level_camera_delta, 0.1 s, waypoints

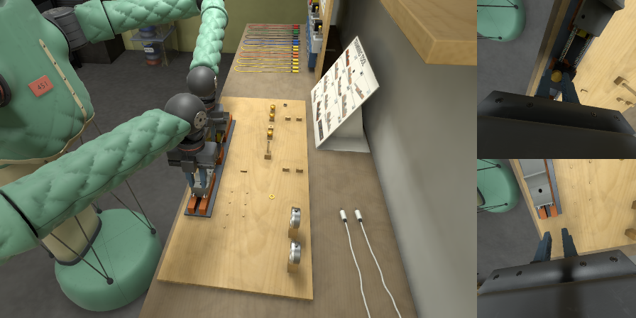R -120 557 530, 1 100 0, 99 -1 -14, 21. L -118 620 794, 0 100 0, 100 0 4, 20. Base. Camera 720, -2 67 74, 100 3 0

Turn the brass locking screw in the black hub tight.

R500501500500500500500 L500502498499604500491 B500500500
